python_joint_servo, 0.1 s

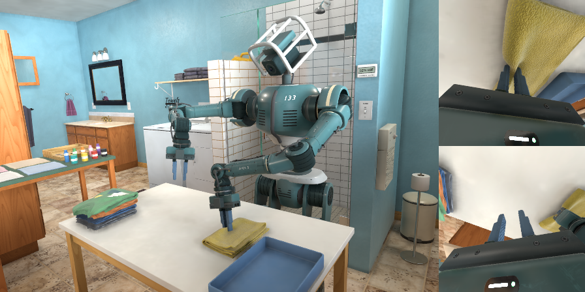R joints 86 62 -92 114 78 -79 13, 447 -265 1029, 18 1 -98, -64 76 -11, 28. L joints 65 -3 -97 73 53 -90 83, 440 -38 866, 21 25 -95, -5 97 25, 11. Torso joints 494. Base. Camera 1231 593 1382, -76 -62 -20, -62 78 -5
right.servo_j([1.496, 1.077, -1.600, 1.996, 1.361, -1.387, 0.235])
right.gripper.move(0.028)
left.servo_j([1.132, -0.050, -1.701, 1.272, 0.925, -1.573, 1.446])
left.gripper.move(0.011)
torso.move(0.494)
base.move(0.000, 0.000, 0.000)

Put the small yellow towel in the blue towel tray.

right.servo_j([1.496, 1.076, -1.600, 1.995, 1.361, -1.387, 0.234])
left.servo_j([1.135, -0.047, -1.697, 1.281, 0.926, -1.575, 1.447])
left.gripper.move(0.006)
